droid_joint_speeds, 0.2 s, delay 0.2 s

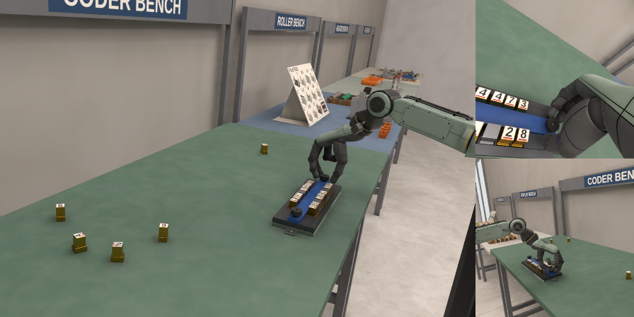R joints 82 -8 106 0 -61 -1, 164 -438 913, 0 0 -100, 15 -99 0, 32, tips 19 31 149, 31 81 149, 8 82 150, -13 48 79. Torso joints 825. Base. Camera 1103 350 1323, -59 -75 -31, -80 59 9

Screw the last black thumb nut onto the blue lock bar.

[0.31, 0.15, -0.16, 0.77, -0.34, -1.39, 0.72, 0.000, 0.000, 0.000, 0.000, 0.000, 0.000, 0.000, 0.000, 0.000, 0.000, 0.000, 0.000, 0.000, 0.000, 0.000, 0.00]
